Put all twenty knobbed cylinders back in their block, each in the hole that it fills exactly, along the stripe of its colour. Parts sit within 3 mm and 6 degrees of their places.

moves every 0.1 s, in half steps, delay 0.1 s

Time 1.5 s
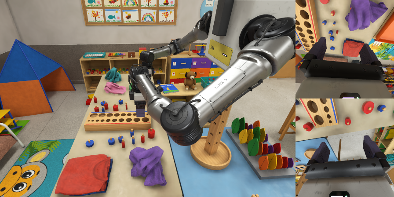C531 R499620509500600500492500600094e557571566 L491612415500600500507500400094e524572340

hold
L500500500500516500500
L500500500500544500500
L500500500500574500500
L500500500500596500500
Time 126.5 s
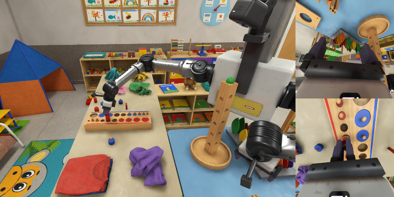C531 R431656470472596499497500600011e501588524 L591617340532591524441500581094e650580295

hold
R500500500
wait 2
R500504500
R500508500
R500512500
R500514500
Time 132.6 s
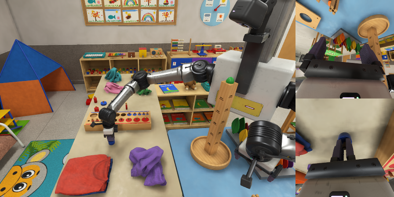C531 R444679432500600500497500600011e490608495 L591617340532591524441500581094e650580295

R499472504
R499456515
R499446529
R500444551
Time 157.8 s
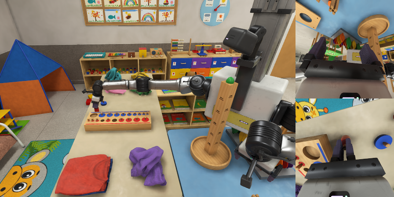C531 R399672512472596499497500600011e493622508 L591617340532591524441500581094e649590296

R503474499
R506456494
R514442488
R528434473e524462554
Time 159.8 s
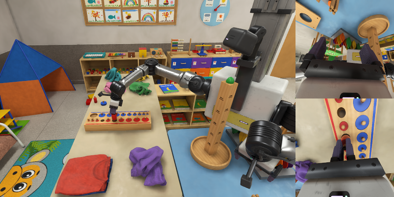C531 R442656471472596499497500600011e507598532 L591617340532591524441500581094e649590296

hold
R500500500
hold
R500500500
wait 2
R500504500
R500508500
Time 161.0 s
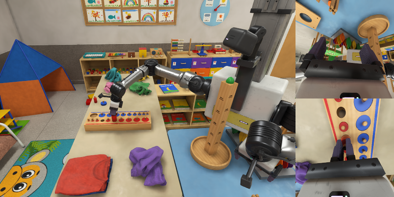C531 R441659471472596499497500600011e507599532 L591617340532591524441500581094e649590296

R500532500
R500528500
R500524500
R500522500
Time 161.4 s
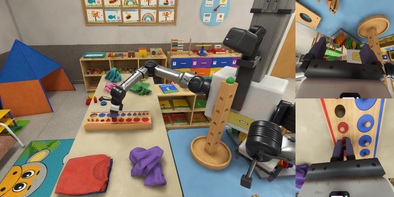C531 R441665471472596499497500600011e506601531 L591617340532591524441500581094e649590296

R500522500
R500520500500500500510
R500512500500500500508
R500504500
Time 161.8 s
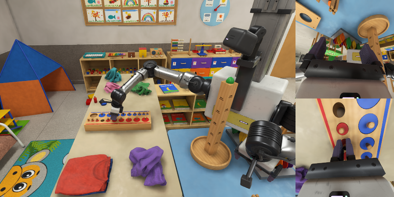C531 R441669471472596499497500600011e506602530 L591617340532591524441500581094e649590296

hold
hold
hold
R501498498500500500507
R500486500
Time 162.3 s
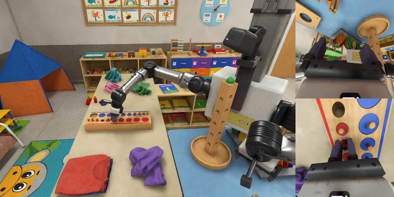C531 R441670471472596499497500600019e506602530 L591617340532591524441500581094e649590296

R500470500
R497450503499500504500
R494440511500500506500
R482446536500500506500
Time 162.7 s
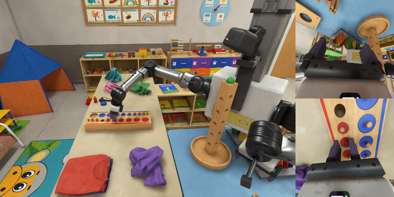C531 R441664471472596499497500600026e506600531 L591617340532591524441500581094e649590296

R468460561500500506500
R456478584500500506500
R451492593500500506500
R450500597500500506500
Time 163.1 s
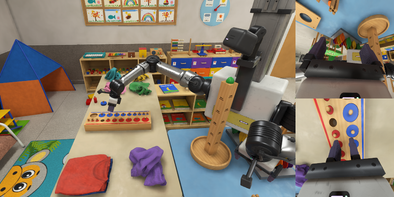C531 R436656482467594499497500600026e511593535 L591617340532591524441500581094e649590296

R450500597499500508500
R450498597499500508500
R450498597499500508500
R450498597502500507500
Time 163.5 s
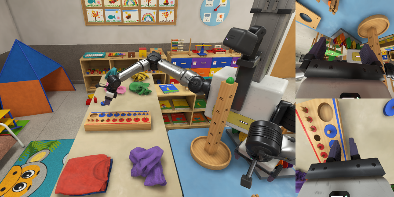C531 R425656502463593498496501600026e513590536 L591617340532591524441500581094e649590296

R450500595502500507500
R450504595500502506500
R450510595499502508500
R454522590499500508500
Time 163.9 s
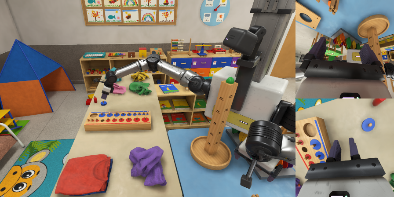C531 R415655521458591498497500600026e512593536 L591617340532591524441500581094e649590296

R456534583502500507500
R464546566502500507500
R474552548500500506500
R484550530500500506500
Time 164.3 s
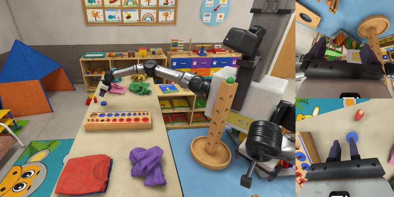C531 R406661539454589498497500600026e506603531 L591617340532591524441500581094e649590296

R490542518500500506500
R496530507
R497520501501502503500
hold
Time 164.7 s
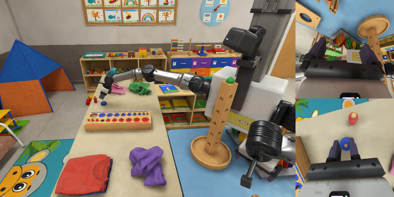C531 R403669543451587498496500600026e504609528 L591617340532591524441500581094e649590296

hold
R500500500
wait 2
R500506500
R500514500
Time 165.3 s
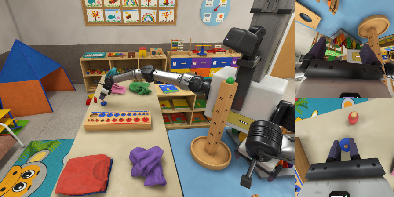C531 R403671543450587499497500600026e503610528 L591617340532591524441500581094e649590296

R502520501
R502522501500500500493
R500524500
R500524500
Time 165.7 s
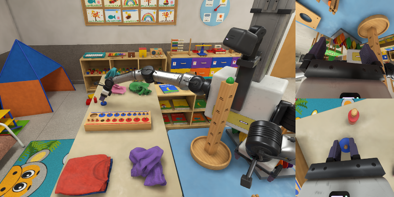C531 R403674543450587499497500600026e503612527 L591617340532591524441500581094e649590296

R500520500
R500516500
hold
hold
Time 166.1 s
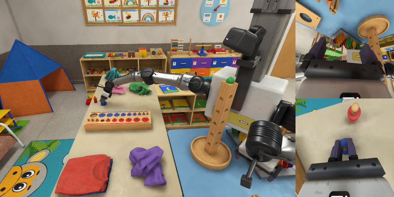C531 R403679543450587499497500600019e502614525 L591617340532591524441500581094e649590296

R500500500
R500500500500500500481
hold
hold
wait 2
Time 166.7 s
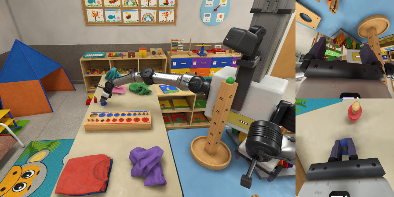C531 R403679543450587499497500600019e502615525 L591617340532591524441500581094e649590296

hold
hold
hold
R500492500
R500480500
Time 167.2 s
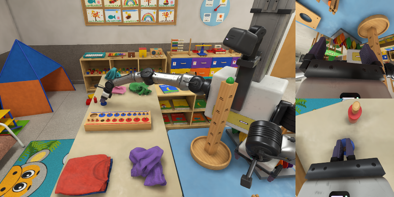C531 R403679543450587499497500600011e502615525 L591617340532591524441500581094e649590296

R501462492
R499448479
R498442455
R495444431
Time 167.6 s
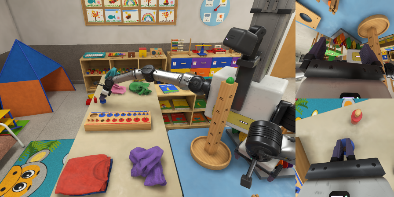C531 R403672541450587499497500600011e504610528 L591617340532591524441500581094e649590296

R496452410
R495462399
R495476393
R494488389
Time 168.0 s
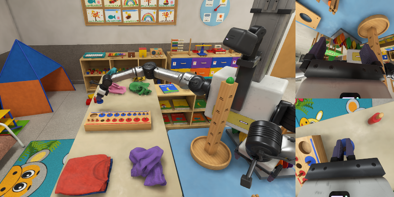C531 R402662522450587499497500600011e505605530 L591617340532591524441500581094e649590296

R494496389
R495500391
R494502401
R495502412
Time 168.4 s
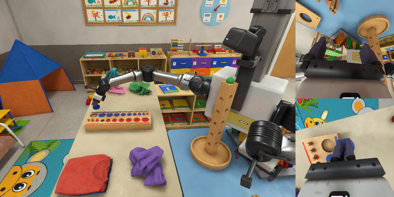C531 R401661499450587499497500600011e502609526 L591617340532591524441500581094e649590296

R496504429
R499506445
R498508466e490506484
R499512483
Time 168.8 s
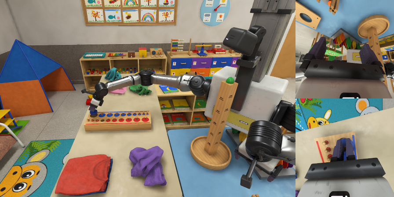C531 R401662486450587499497500600011e498614520 L591617340532591524441500581094e649590296

R499510497
hold
hold
hold
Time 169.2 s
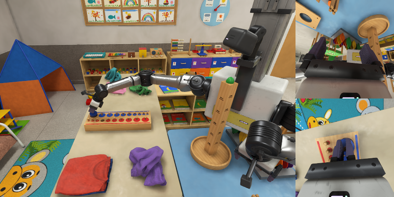C531 R401663485450587499497500600011e498615519 L591617340532591524441500581094e649590296

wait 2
R500504500
R498508499
R498512499
R500514500
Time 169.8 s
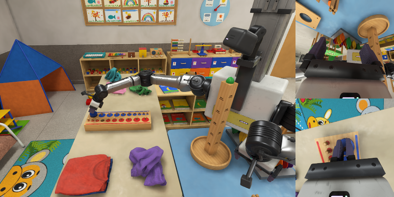C531 R400664485450587499497500600011e498615519 L591617340532591524441500581094e649590296

R500516500
R500516500
R500514500
R500512500500500500510
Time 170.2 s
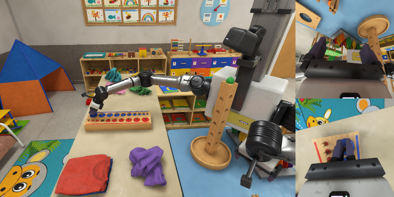C531 R400667485450587499497500600011e497616518 L591617340532591524441500581094e649590296

R500508500500500500508
hold
hold
R500496500500500500507
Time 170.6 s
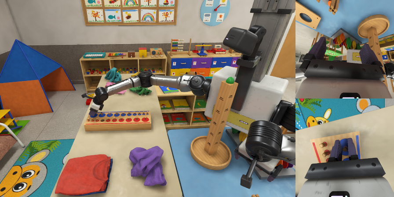C531 R400669485450587499497500600021e497616518 L591617340532591524441500581094e649590296

R500480500
R500464500500498500515
R499466502511488497500
R501478503523480495500
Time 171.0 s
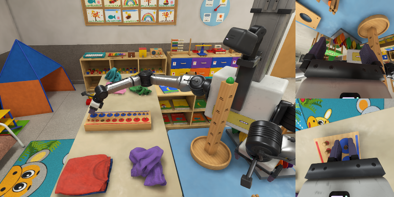C531 R400664485450587499496499600026e498615519 L591617340532591524441500581094e649590296

R503484505529474495500
R505480510529474495500
R505476518529474495500
R505472525529474495500
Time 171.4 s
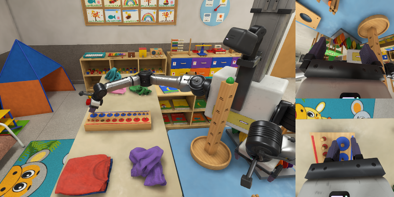C531 R401660486453588507478480595034e497615518 L591617340532591524441500581094e649590296

R505474529529474495500
R504478533532474493500
R503484537532474493500
R502486540529474495500
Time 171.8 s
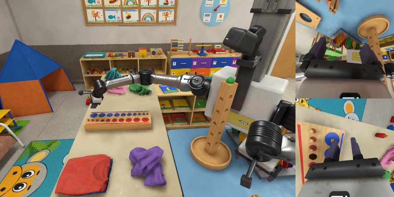C531 R402655493454587517459462583034e497613519 L591617340532591524441500581094e649590296

R503488541529474495500
R503490541529474495500
R502494540529474495500
R501494542529474495500
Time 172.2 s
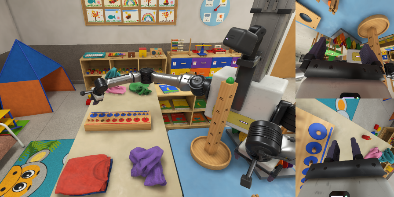C531 R402653501453584526444449565034e499611521 L591617340532591524441500581094e649590296

R499496542529474495500
R499496542529474495500
R499498542529474495500
R499500542529474495500
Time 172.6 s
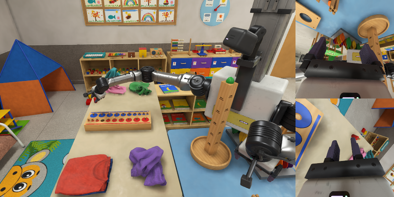C531 R402652510451580534432440541034e501609524 L591617340532591524441500581094e649590296

R499502542529474495500
R497500541529474495500
R498502539531474495500
R498504539531474495500
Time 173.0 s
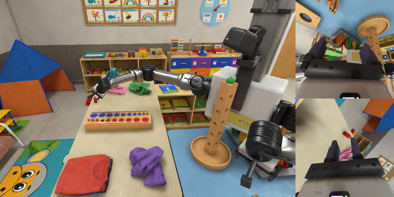C531 R402652518446574541424437514034e503607527 L591617340532591524441500581094e649590296

R496504539529474495500
R495506541529474495500
R495506541529474495500
R496506539529474495500
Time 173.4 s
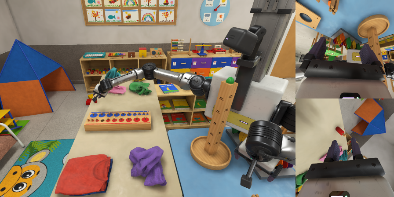C531 R401653526441566545422439486034e504606529 L591617340532591524441500581094e649590296

R495508536529474495500
R492510537529474495500
R492512537529474495500
R492512537529474495500
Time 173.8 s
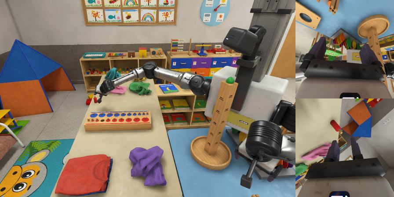C531 R400655534434559547425448460034e506604531 L591617340532591524441500581094e649590296

R491514533529474495500
R491516533529474495500
R490520530529474495500
R488520530529474495500
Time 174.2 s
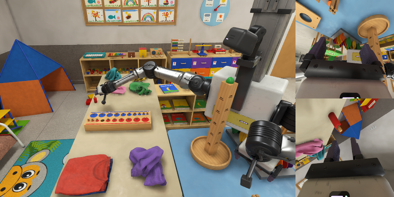C531 R398658541428552545433462437034e506604531 L591617340532591524441500581094e649590296

R488522525529474495500
R486522523529474495500
R486522518529474495500
R486520512531474495500
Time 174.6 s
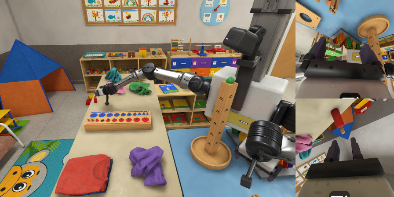C531 R395663546422546542445479419034e505607530 L591617340532591524441500581094e649590296

R489516507529474495500
R492510504527476494500
R495508503518484497500
R496506501
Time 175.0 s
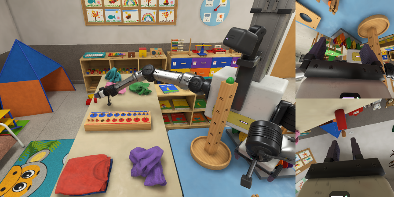C531 R393666548416541536460499408034e505610529 L591617340532591524441500581094e649590296

hold
hold
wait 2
R493504502
R484508505500500500492
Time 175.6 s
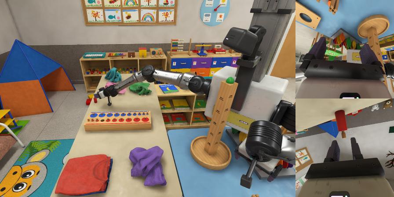C531 R392666548416541536461500408034e504611529 L591617340532591524441500581094e649590296

R477510507
R474512510500500500485
R475512511
R478512510
